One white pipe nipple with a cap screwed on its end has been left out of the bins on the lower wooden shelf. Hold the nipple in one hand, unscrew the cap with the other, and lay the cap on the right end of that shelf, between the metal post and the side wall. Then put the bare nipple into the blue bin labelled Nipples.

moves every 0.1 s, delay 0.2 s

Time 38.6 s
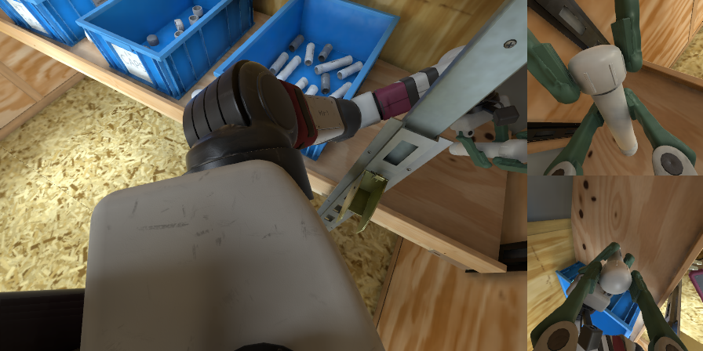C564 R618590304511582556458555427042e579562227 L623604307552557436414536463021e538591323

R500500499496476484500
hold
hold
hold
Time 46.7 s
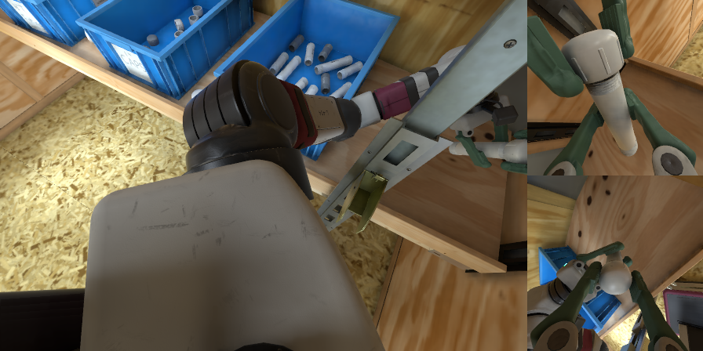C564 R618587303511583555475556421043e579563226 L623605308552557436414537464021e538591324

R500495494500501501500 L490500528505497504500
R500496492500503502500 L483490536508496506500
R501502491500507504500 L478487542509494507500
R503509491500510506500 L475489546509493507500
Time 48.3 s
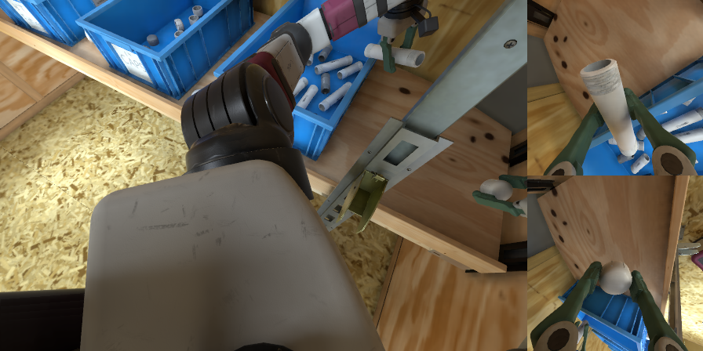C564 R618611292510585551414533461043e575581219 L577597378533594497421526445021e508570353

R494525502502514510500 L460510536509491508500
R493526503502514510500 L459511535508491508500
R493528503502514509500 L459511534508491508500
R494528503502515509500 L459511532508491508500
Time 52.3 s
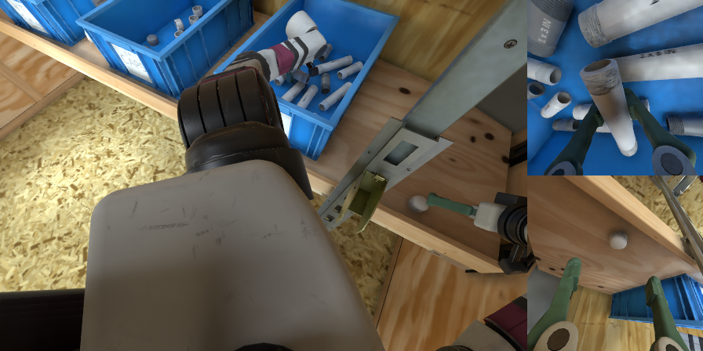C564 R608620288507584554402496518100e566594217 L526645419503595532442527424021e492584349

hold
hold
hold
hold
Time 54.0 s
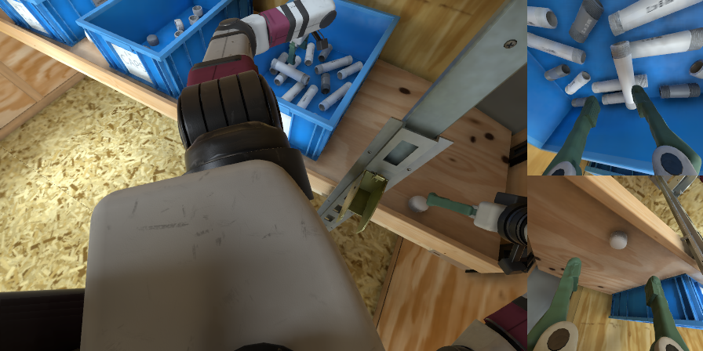C564 R608620288507584554402496518100e566594217 L527616419501594533442527423061e484566356

L501474500
L501483500
L500491500
hold
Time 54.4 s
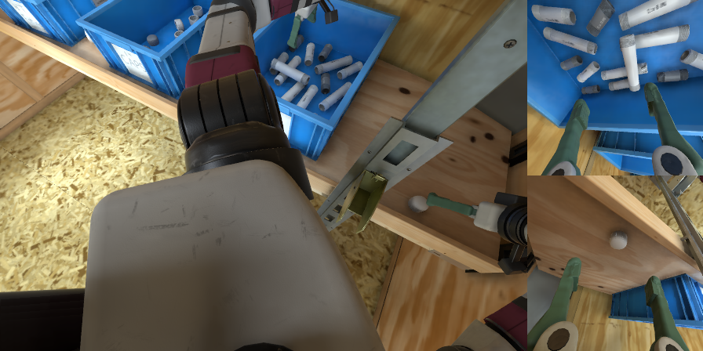C564 R608620288507584554402496518100e566594217 L528602419500594533442527423096e485559357

hold
hold
hold
hold
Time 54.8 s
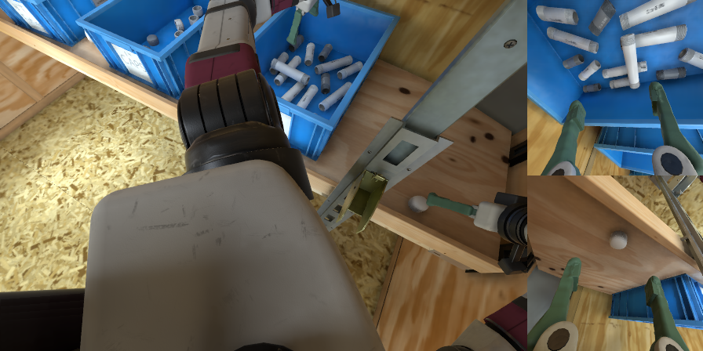C564 R608620288507584554402496518100e566594217 L528601419500594533442527423100e485558357

hold
hold
hold
hold
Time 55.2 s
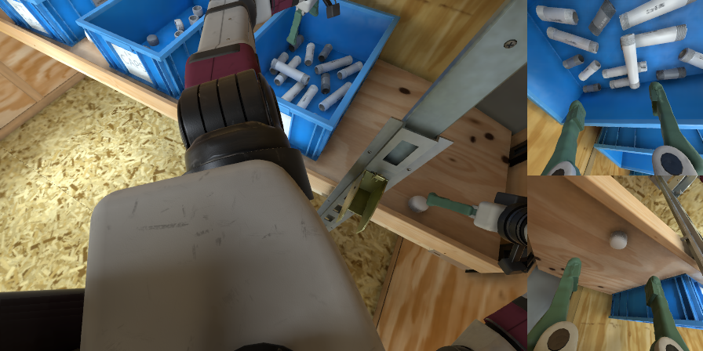C564 R608620288507584554402496518100e566594217 L528601419500594533442527423100e485559357

hold
hold
hold
hold
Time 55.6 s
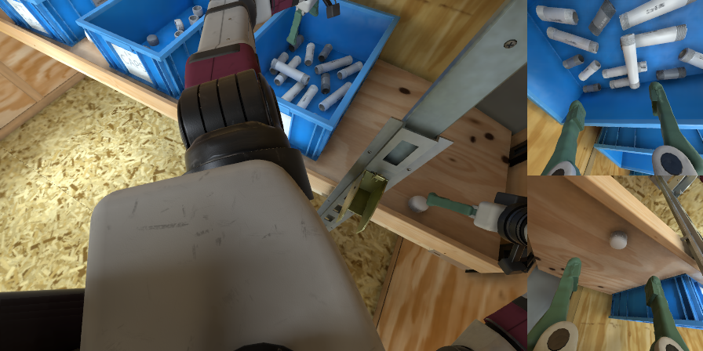C564 R608620288507584554402496518100e566594217 L528601419500594533442527423100e485559357

done
